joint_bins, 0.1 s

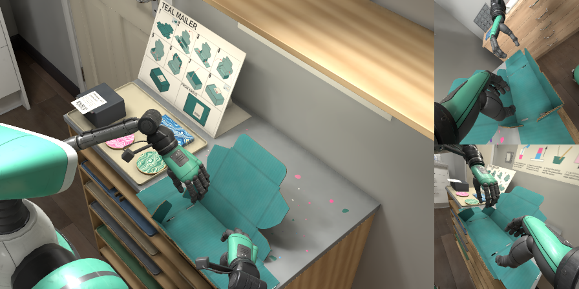R joints 11 58 -20 120 83 -41 -2, 435 -131 926, 0 50 -86, 81 50 29, 62, tips 15 8 125, 21 86 125, 4 86 126, -12 86 122, -27 88 109. L joints 45 34 -38 100 76 -76 -45, 487 67 939, 11 -7 -99, -10 99 -9, 36, tips 15 -21 124, 21 -73 126, 4 -72 125, -12 -73 122, -28 -75 109. Torso joints 284. Base. Camera -104 -717 2083, 47 53 -70, 75 -66 1

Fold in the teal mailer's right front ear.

115 131 134 131 127 138 139 166 128 128 128 128 128 128 128 128 128 128 128 128 128 128 128 130 123 122 122 124 127 122 96 128 128 128 128 128 128 128 128 128 128 128 128 128 128 128 128 128 128 128
